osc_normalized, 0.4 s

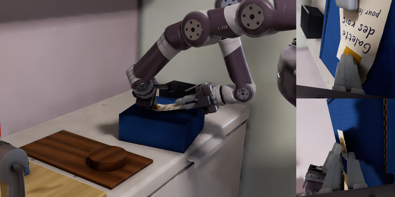R 448 -197 122, 93 -9 -35, -35 3 -94, 12. L 546 -199 110, 0 -79 -62, 1 62 -79, 0. Base. Camera 188 1093 555, 27 -91 -30, -96 -29 4

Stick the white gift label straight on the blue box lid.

[-0.032, -0.002, 0.012, 0.000, 0.000, 0.000, 0.74, 0.000, 0.000, 0.000, 0.000, 0.000, 0.000, 1.00, 0.000, 0.000, 0.000]
